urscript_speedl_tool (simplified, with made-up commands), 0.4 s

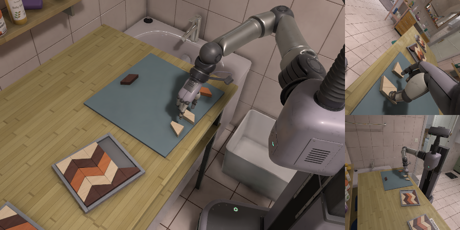R 110 765 696, -1 100 -1, -64 -1 -76, 33, tips 12 8 104, 12 71 105, 5 36 62, -8 34 55. Base. Camera 1618, 6 75 66, 100 -8 0

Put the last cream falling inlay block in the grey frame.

speedl(in_tool([0.000, -0.012, 0.011, 0.00, 0.01, -0.01]), a=5)
rq_move(150)
set_thumb([0.000, 0.000, 0.000])
set_index([0.000, 0.000, 0.000])
set_middle([0.000, 0.000, 0.000])
set_ring([0.000, 0.000, 0.000])
set_base([0.000, 0.000, 0.000])
